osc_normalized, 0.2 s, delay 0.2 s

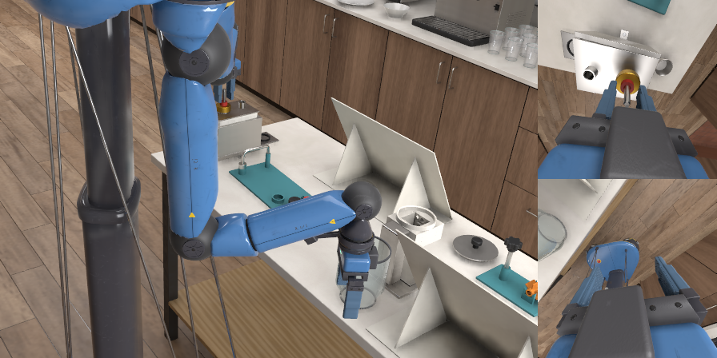R 390 -214 193, 0 0 -100, 0 -100 0, 94. L 106 774 197, 0 0 -100, -79 -61 0, 37. Base. Camera 151 -1296 1067, 5 87 -49, 100 -2 6

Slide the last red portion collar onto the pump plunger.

[0.000, 0.000, 0.000, 0.000, 0.000, 0.000, -1.00, 0.129, -0.153, 0.064, -0.003, 0.010, -0.062, 0.27, 0.000, 0.000, 0.000]
